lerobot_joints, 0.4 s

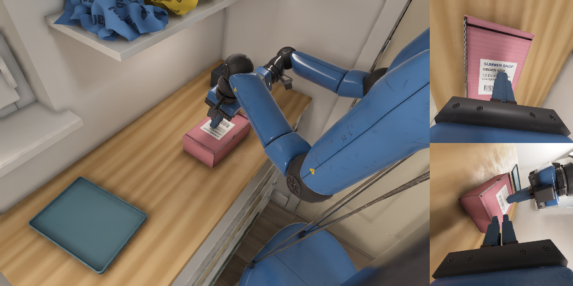R joints 3 13 72 66 -87 -4, 523 -36 100, 6 91 -41, 4 40 91, 10. L joints -19 8 98 -6 -94 -64, 516 92 83, 24 4 -97, 96 14 24, 0. Torso joints 738. Base. Camera 93 560 674, 45 -51 -73, -70 -71 6
{"right_j1.pos": 3.2, "right_j2.pos": 12.8, "right_j3.pos": 72.0, "right_j4.pos": 66.2, "right_j5.pos": -87.4, "right_j6.pos": -4.0, "right_grip.pos": 11, "left_j1.pos": -18.9, "left_j2.pos": 8.3, "left_j3.pos": 97.8, "left_j4.pos": -6.4, "left_j5.pos": -93.7, "left_j6.pos": -63.9, "left_grip.pos": 0, "t1.pos": 737.7, "forward.pos": 0.0, "left.pos": 0.0, "turn_left.pos": 0.0}

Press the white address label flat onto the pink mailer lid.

{"right_j1.pos": 5.0, "right_j2.pos": 2.8, "right_j3.pos": 92.9, "right_j4.pos": 58.7, "right_j5.pos": -82.6, "right_j6.pos": 11.1, "right_grip.pos": 11, "left_j1.pos": -20.0, "left_j2.pos": 9.0, "left_j3.pos": 95.1, "left_j4.pos": -6.6, "left_j5.pos": -91.9, "left_j6.pos": -62.6, "left_grip.pos": 0, "t1.pos": 737.9, "forward.pos": 0.0, "left.pos": 0.0, "turn_left.pos": 0.0}
